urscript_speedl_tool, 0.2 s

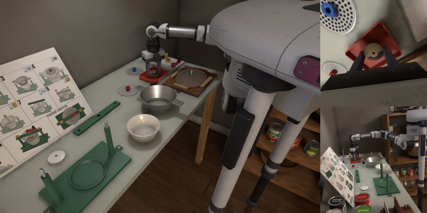R -33 529 1001, -1 100 1, 87 0 49, 53. Base. Camera 1360, 0 61 79, 100 -1 0

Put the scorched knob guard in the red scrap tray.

speedl(in_tool([0.000, 0.000, 0.017, 0.00, 0.00, 0.00]), a=5)
rq_move(157)
set_base([0.000, 0.000, 0.00])
